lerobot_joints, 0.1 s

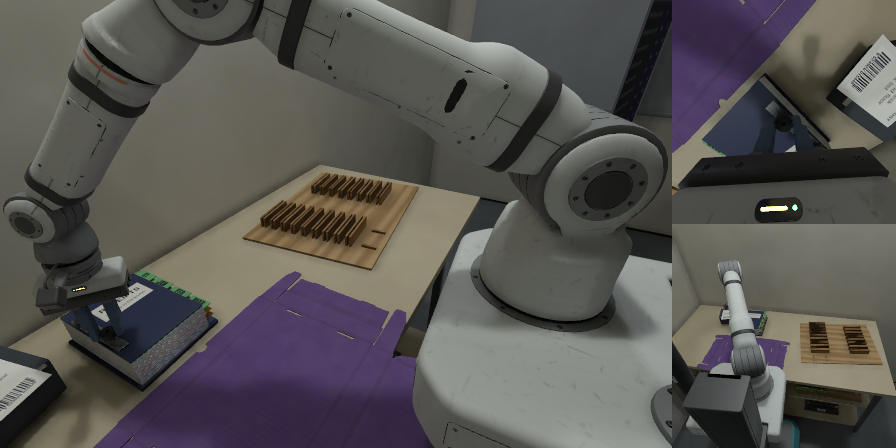R joints -22 59 78 0 43 -118, 660 241 98, 1 0 -100, 64 76 1, 24. Torso joints 596. Base. Camera 123 434 535, 40 -76 -51, -89 -45 -3
{"j1.pos": -22.0, "j2.pos": 58.5, "j3.pos": 77.8, "j4.pos": -0.2, "j5.pos": 42.8, "j6.pos": -117.8, "grip.pos": 22, "t1.pos": 596.2, "forward.pos": 0.0, "left.pos": 0.0, "turn_left.pos": 0.0}

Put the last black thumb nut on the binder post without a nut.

{"j1.pos": -21.9, "j2.pos": 58.7, "j3.pos": 77.8, "j4.pos": -0.1, "j5.pos": 43.1, "j6.pos": -93.4, "grip.pos": 18, "t1.pos": 596.1, "forward.pos": 0.2, "left.pos": 0.0, "turn_left.pos": 0.0}
